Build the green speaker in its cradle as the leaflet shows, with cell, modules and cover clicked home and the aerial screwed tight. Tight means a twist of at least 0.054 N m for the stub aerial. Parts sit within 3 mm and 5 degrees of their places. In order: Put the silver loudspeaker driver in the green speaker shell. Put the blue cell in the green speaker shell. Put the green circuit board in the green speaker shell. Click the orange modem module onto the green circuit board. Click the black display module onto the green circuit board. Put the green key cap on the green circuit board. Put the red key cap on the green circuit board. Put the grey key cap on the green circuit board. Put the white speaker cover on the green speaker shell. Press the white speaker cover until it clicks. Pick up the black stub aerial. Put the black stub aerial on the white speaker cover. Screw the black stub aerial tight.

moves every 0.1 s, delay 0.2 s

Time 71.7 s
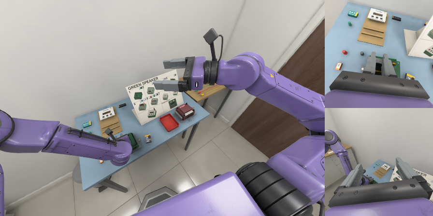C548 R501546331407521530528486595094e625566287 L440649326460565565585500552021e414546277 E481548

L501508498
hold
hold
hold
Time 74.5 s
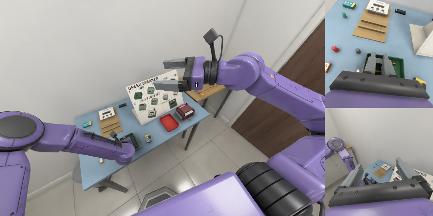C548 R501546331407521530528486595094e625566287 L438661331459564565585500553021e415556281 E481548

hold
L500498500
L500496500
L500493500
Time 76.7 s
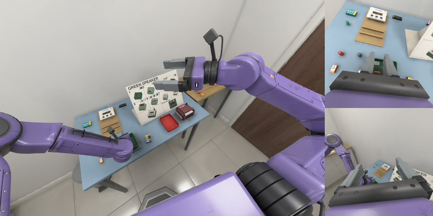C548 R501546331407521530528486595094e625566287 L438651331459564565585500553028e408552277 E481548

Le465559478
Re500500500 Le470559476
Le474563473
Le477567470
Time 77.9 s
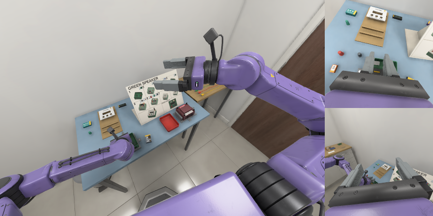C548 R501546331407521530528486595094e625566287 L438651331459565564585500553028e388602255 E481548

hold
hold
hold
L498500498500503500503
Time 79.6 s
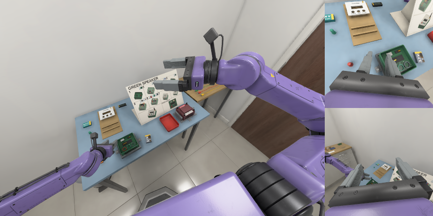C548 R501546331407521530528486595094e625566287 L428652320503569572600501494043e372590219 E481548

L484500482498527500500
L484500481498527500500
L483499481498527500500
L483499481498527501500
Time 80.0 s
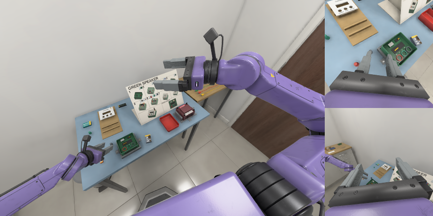C548 R501546331407521530528486595094e625566287 L423652314523572565594501466043e371583209 E481548

L483499481498528501500
L484500481498528501500
L485500481498528501500
L486501481498527501500
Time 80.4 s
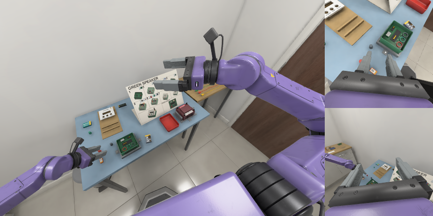C548 R501546331407521530528486595094e625566287 L418652309537574556583501444043e371580205 E481548

L488505483499525501500
L489510485499521501500
L492513488500516501500
L494515491499511501500
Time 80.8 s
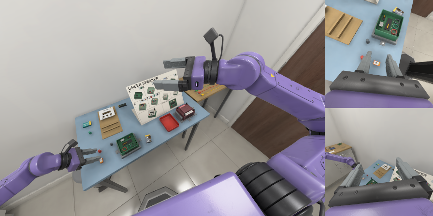C548 R501546331407521530528486595094e625566287 L413653303550576542565500424043e371579204 E481548

L496513495
L497511497
L499507499500501500500
hold
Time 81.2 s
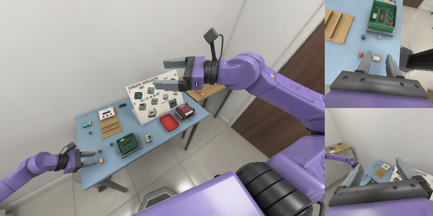C548 R501546331407521530528486595094e625566287 L411657300554577534553501415043e371580206 E481548

hold
hold
hold
L502504501
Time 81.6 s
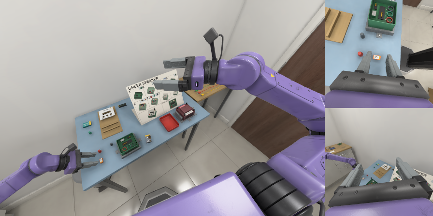C548 R501546331407521530528486595094e625566287 L411659300555577534552501415043e371580206 E481548

L504508503
L506514505500501500500
L506519506
L506522506
L505523505499501500500
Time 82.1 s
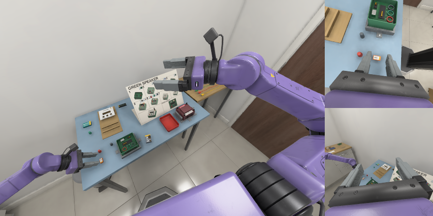C548 R501546331407521530528486595094e625566287 L412661301555577534552500415043e371581208 E481548

L505520504e501512511
L503517502
L502512501
L501508501
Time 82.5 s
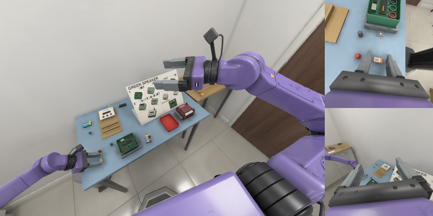C548 R501546331407521530528486595094e625566286 L414668302555577532551500414043e371585213 E481548

hold
L500502500
hold
hold
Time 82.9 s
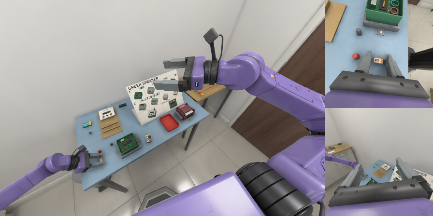C548 R501546331407521530528486595094e625566287 L414671303555577532551500414043e371586213 E481548

L500500500500500500460
L500500500500500500460
L500500500500500500466
hold
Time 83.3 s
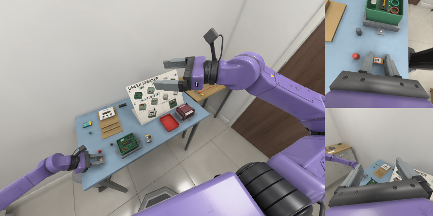C548 R501546331407521530528486595094e625566287 L414671303555577532551500414027e371586213 E481548

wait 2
L500494500
L500487500
L500474500
L502463500
L504454503500499500500
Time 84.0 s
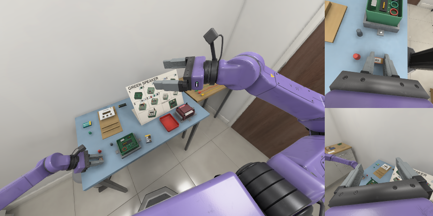C548 R501546331407521530528486595094e625566286 L414669303555577532551500414027e371586213 E481548

L507450505500497500500
L511452508500493500500
L513458510500489500500
L514469513500484500500
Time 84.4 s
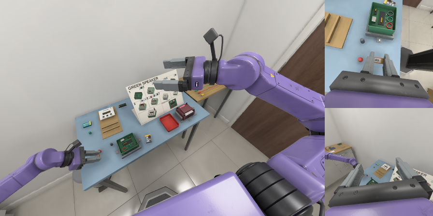C548 R501546331407521530528486595094e625566287 L415655304555577533552500415027e371582209 E481548

L515478514500480500500
L516487516500476500500
L517492516501474499500
L519495517501473499500
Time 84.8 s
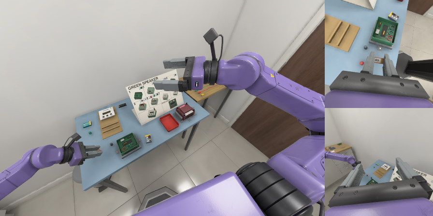C548 R501546331407521530528486595094e625566287 L419646307548577542566500425027e371579207 E481548

L520497518501473499500
L521498518501472499500
L521499519501472500500
L521499519501472500500
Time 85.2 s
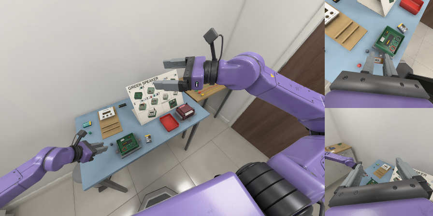C548 R501546331407521530528486595094e625566287 L425645312535577553584500445027e371580209 E481548

L520498519501472500500e504519537
L520498519501472500500e505520540
L520498519501471499500
L520498519501471499500
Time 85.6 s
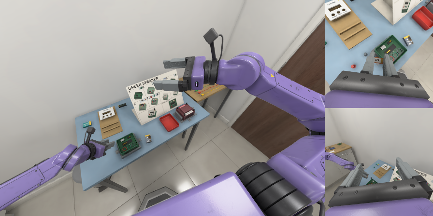C548 R501546331407521530528486595094e625566287 L431645318518577561596500471027e371583218 E481548

L520498518501472500500
L520498517501472500500
L520499516501472500500
L520499515501472500500
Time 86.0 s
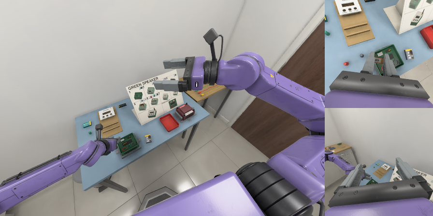C548 R501546331407521530528486595094e625566287 L437644323500577564600500501027e373589232 E481548

L520500515500473500500
L519503514500474501500
L518508512500476500500
L516515510500480500500
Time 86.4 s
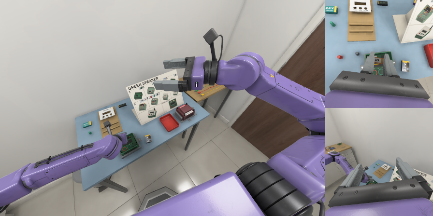C548 R501546331407521530528486595094e625566287 L443644328482577562596499529027e381593249 E481548

L513520508500484500500
L509523505500489500500
L506522503500493500500
L503519502
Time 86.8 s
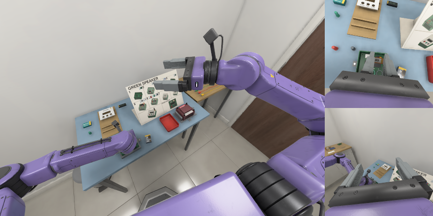C548 R501546331407521530528486595094e625566286 L448649332469577556587500549027e390595262 E481548

L501514501500498500500
hold
L500504500
hold
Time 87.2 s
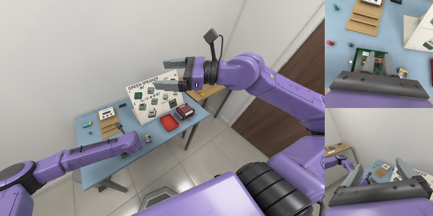C548 R501546331407521530528486595094e625566286 L449655332466577555585500553027e394598265 E481548

hold
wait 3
L498501503e500504498
L496502506
L495504509
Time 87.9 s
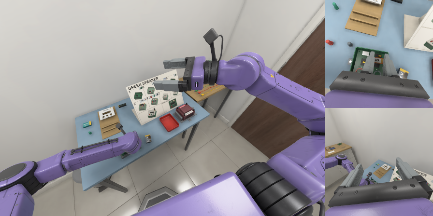C548 R501546331407521530528486595094e625566286 L449655332466577555585500553027e394598265 E481548

L495505509
L495506508501501501500
L496507507
L497508505
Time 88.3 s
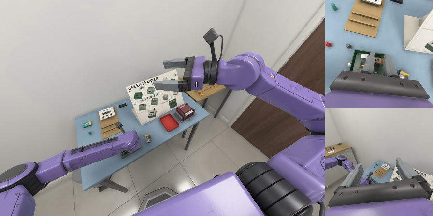C548 R501546331407521530528486595094e625566286 L448656335466577554585500553027e394599265 E481548

L498509503
L499509501
L500510501
L500510501
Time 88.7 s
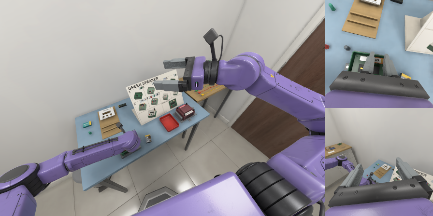C548 R501546331407521530528486595094e625566286 L447659336466576555585500553027e395601264 E481548

L499511501
L498511501
L498513502
L498514502
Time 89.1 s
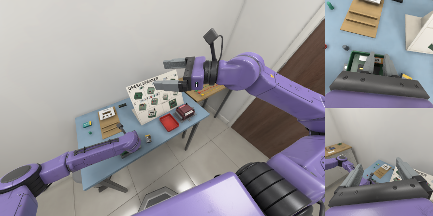C548 R501546331407521530528486595094e625566287 L447660337466575556585500552027e395602265 E481548

L497515502
L497515502498500499500
hold
hold
hold
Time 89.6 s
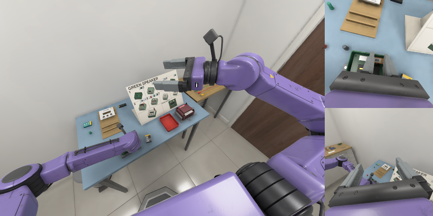C548 R501546331407520530528486595094e624566288 L447661338465575557585500552027e395602266 E481548

hold
L499506501499500500500
L500499500500500500500
L500498500
hold
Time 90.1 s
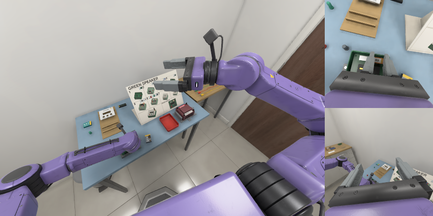C548 R501546331407520530528486595094e624566288 L446661338466575557585500552027e395602265 E481548

hold
hold
L500498499
hold
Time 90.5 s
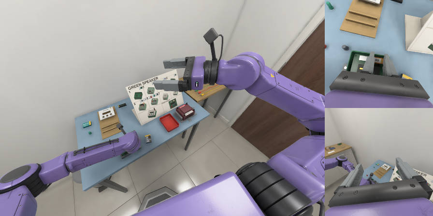C548 R501546330407521530528486595094e625566286 L447660336466575557585500552027e395601264 E481548

hold
hold
hold
L500501500
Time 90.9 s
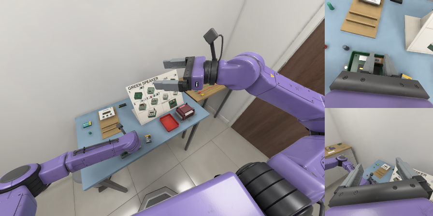C548 R501546331407521530528486595094e625566286 L447660336466575557585499552027e395601264 E481548

L500502500500500500510
L500503500500500500507
hold
L500501500
hold
